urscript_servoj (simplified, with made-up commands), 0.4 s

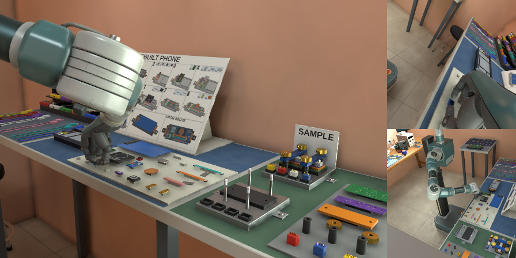R joints 59 55 -81 105 97 -52 -51, 440 -101 11, 0 0 -100, 0 100 0, 7, tips 17 31 106, 18 62 108, 7 43 74, -10 40 66, -21 39 59. Torso joints 685. Base. Camera -48 -876 332, 72 65 -25, 68 -74 1
servoj([1.0246, 0.9596, -1.4126, 1.8340, 1.6882, -0.9125, -0.8973])
rq_move(237)
set_thumb([0.017, 0.031, 0.106])
set_index([0.018, 0.062, 0.108])
set_middle([0.007, 0.043, 0.074])
set_ring([-0.010, 0.040, 0.066])
set_little([-0.021, 0.039, 0.059])
set_torso([0.685])
set_base([0.000, 0.000, 0.0000])

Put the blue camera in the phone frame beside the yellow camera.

servoj([1.0266, 0.9602, -1.4162, 1.8337, 1.6888, -0.9098, -0.8986])
rq_move(255)
set_thumb([0.017, 0.036, 0.106])
set_index([0.019, 0.057, 0.108])
set_middle([0.007, 0.044, 0.074])
